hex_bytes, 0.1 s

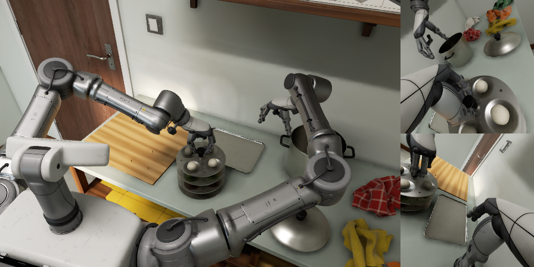R 275 720 899, 0 100 0, -68 0 73, 104, tips 9 -10 133, 25 113 135, 7 113 135, -11 44 71. L -4 775 830, -1 100 0, -99 -1 -15, 23, tips 15 -31 134, 26 -71 135, 6 -70 136, -11 -46 61. Base. Camera 1768, 0 64 77, 100 1 0

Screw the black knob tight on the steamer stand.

8007FB7FF8008008000008008008008008008008008008008008008008008008008087FEA00EAD800800800800800800800800800800800800800800800
